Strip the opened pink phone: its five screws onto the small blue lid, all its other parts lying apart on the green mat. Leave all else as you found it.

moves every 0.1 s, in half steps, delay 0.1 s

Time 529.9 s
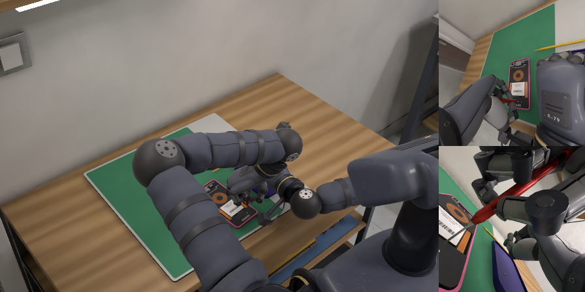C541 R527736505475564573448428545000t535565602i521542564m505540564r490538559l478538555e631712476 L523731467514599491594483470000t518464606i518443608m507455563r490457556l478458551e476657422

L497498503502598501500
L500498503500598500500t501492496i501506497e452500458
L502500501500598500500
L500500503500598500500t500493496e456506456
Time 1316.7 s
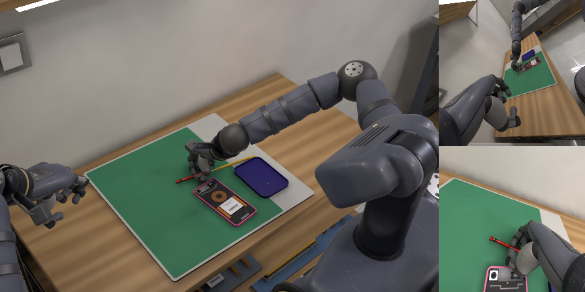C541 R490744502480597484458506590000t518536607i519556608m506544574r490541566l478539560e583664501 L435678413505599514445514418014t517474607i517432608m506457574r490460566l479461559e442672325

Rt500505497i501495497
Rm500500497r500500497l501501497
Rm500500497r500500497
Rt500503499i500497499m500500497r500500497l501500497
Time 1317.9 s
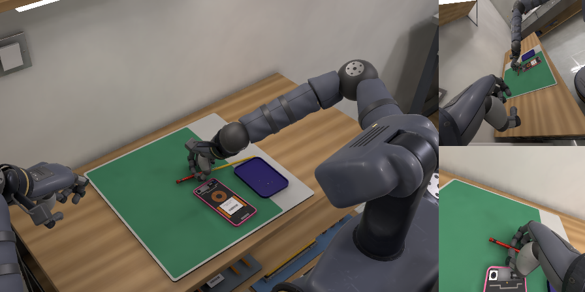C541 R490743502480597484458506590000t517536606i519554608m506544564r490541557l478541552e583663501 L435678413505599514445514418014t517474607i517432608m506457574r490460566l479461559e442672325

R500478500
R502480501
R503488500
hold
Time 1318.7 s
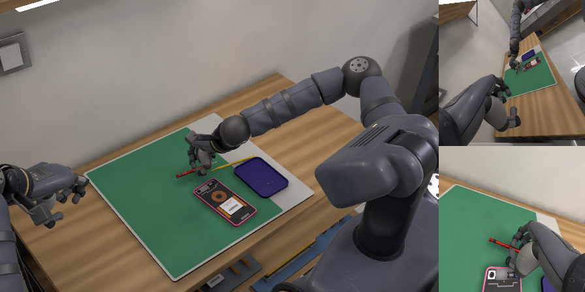C541 R490738502480597484458506590000t517536606i519554608m506545563r490542556l478542551e585661501 L435678413505599514445514418014t517474607i517432608m506457574r490460566l479461559e442672325

R504500508499510502500
R507500519500520500500
R510498529500528500500
R512498533500530500500e493494496
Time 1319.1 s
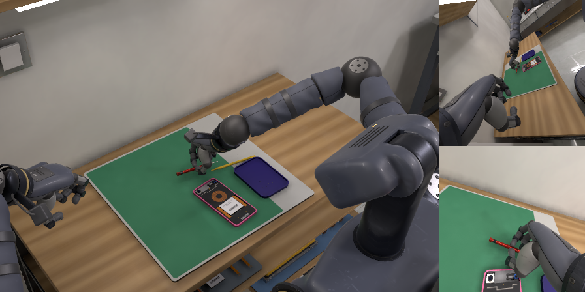C541 R491738504479597486464506593000t517536606i519554608m506545563r490542556l478542551e584661501 L435678413505599514445514418014t517474607i517432608m506457574r490460566l479461559e442672325

R512500533500532500500
R512500533500532500500
R512500533500532500500
R513498534501532498500
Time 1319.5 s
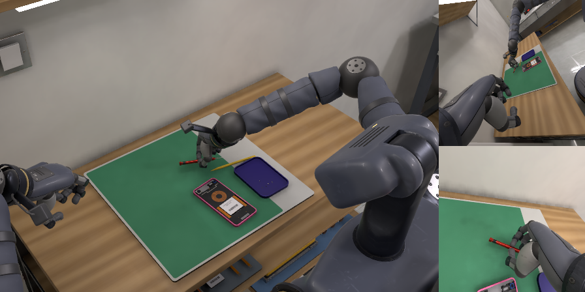C541 R493738511476597491487506599000t517536606i519554608m506545563r490542556l478542551e583661501 L435678413505599514445514418014t517474607i517432608m506457574r490460566l479461559e442672325

R512500533501534498500
R512500533500534500500
R512500533500532500500e485500496
R510498535500532500500e484498494
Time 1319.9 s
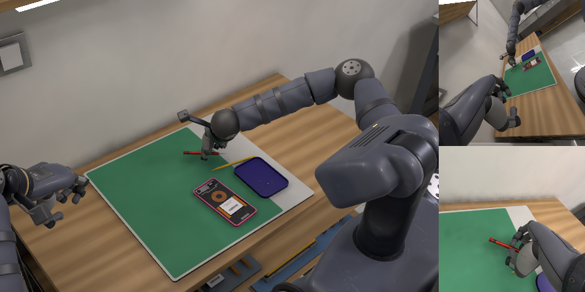C541 R496738519475597497513506599000t517536606i519554608m506545563r490542556l478542551e580662500 L435678413505599514445514418014t517474607i517432608m506457574r490460566l479461559e442672325

R510498535500532500500e484500494
R510500532500532500500
R512500533501532498500
R512500533501532498500
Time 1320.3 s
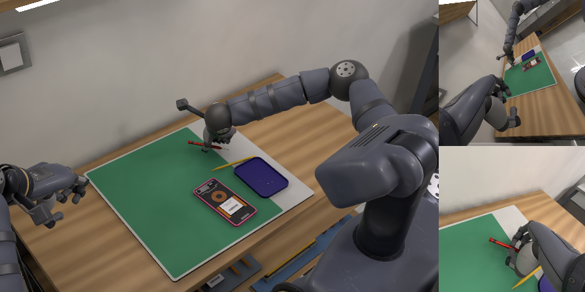C541 R498738527475597503536506593000t517536606i519554608m506545563r490542556l478542551e577662499 L435678413505599514445514418014t517474607i517432608m506457574r490460566l479461559e442672325

R512500533500532500500
R510498532500532500500
R509498533502532501500
R510500532500532500500
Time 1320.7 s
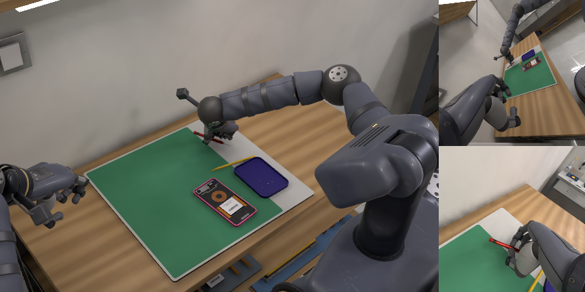C541 R500738534477597509558506581000t517536606i519554608m506545563r490542556l478542551e573665498 L435678413505599514445514418014t517474607i517432608m506457574r490460566l479461559e442672325

R512500533500532500500
R510498535500532500500
R510500535500532500500e469514487
R509500533500532500500e467514483
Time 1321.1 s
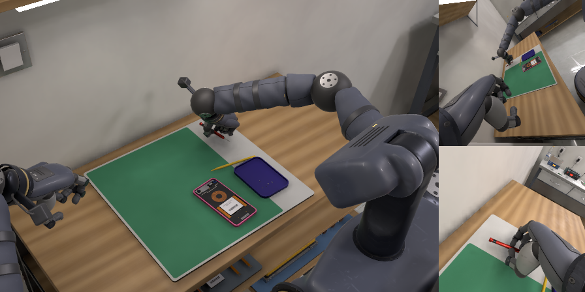C541 R503738543480597515578506563000t517536606i519554608m506545563r490542556l478542551e566669496 L435678413505599514445514418014t517474607i517432608m506457574r490460566l479461559e442672325

R510500535501532498500
R510500535501532498500
R509500533502532501500
R509502530502530501500
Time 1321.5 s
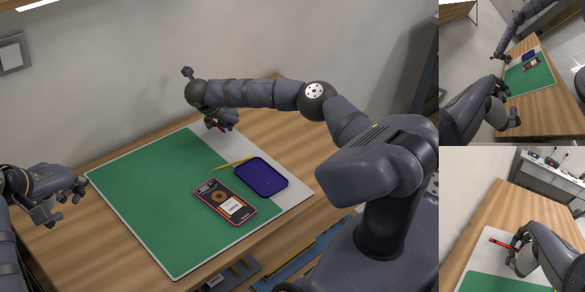C541 R505738550484597519589506545000t517536606i519554608m506545563r490542556l478542551e560673492 L435678413505599514445514418014t517474607i517432608m506457574r490460566l479461559e442672325

R508512522500522500500
R507522514500514500500t501505498i501494496r499501500
R504524508i501495497
R500520503
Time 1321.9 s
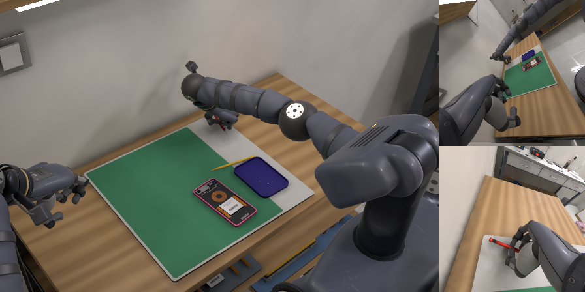C541 R507741554487597522596506529000t517536606i519554608m506545563r490542556l478542551e550683485 L435678413505599514445514418014t517474607i517432608m506457574r490460566l479461559e442672325

R500514500
R500510500
hold
hold
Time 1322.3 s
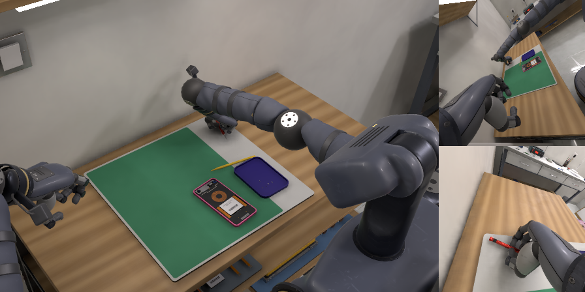C541 R507744555487597522596506528000t518536606i519554608m506545563r490543556l478542551e548686483 L435678413505599514445514418014t517474607i517432608m506457574r490460566l479461559e442672325

hold
Rt500502499i500497498
Rt499500500i500499500
Rt500498500i500502500
Rt500497500i500503500
Rt501496501i500504500
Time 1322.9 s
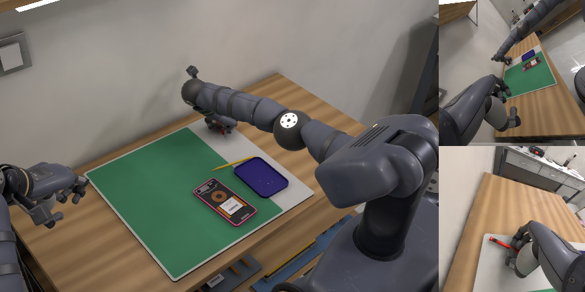C541 R507744555487597522596506528000t517535606i519555608m506545563r490543556l478542551e547686483 L435678413505599514445514418014t517474607i517432608m506457574r490460566l479461559e442672325

Rt500493500i499509500m500499503r500499502l500499501
Rt500496500m500499507r500497503l501497503
Ri499507500m500498507r500498506l501498505
Ri499504500m500500506r500499504
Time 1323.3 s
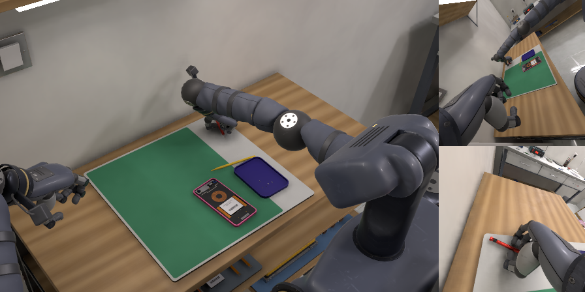C541 R507744555487597522596506528009t518529606i518562608m506544566r490541558l478540552e547686483 L435678413505599514445514418014t517474607i517432608m506457574r490460566l479461559e442672325

Rm500500505r500500503l500500502
Ri499502500r500500502l500501503
Rr500500502
Rr500500502
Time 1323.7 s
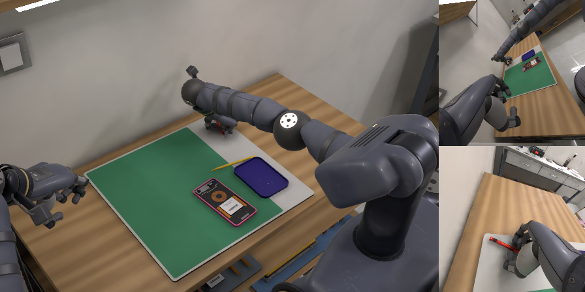C541 R507744555487597522596506528011t518529606i517566607m506543573r490540562l478539556e547686483 L435678413505599514445514418014t517474607i517432608m506457574r490460566l479461559e442672325

Ri499500500m500500501r500500502l500500502
R500498500i500499501r500500502
R500494500r500500502
R500484500i500498500l501499500
R502472501l501499500
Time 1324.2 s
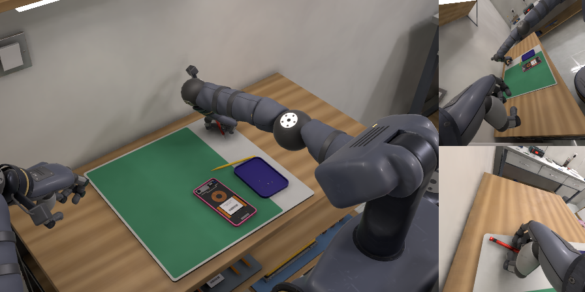C541 R507744555487597522596506528011t518529606i517566608m506543574r490540565l478540559e547686483 L435678413505599514445514418014t517474607i517432608m506457574r490460566l479461559e442672325

R502460501
R500452500
R500448500
R501454498
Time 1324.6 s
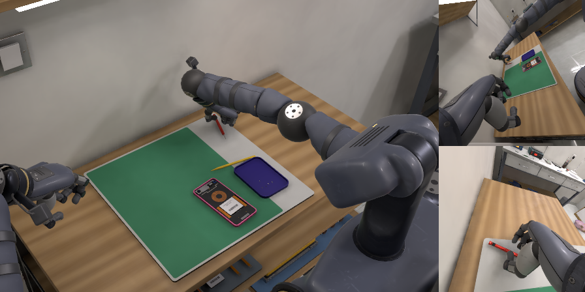C541 R507736555487597522596506528010t518529606i517565608m506543574r490540566l479539559e550680485 L435678413505599514445514418014t517474607i517432608m506457574r490460566l479461559e442672325

R501468498
R500486500
hold
hold
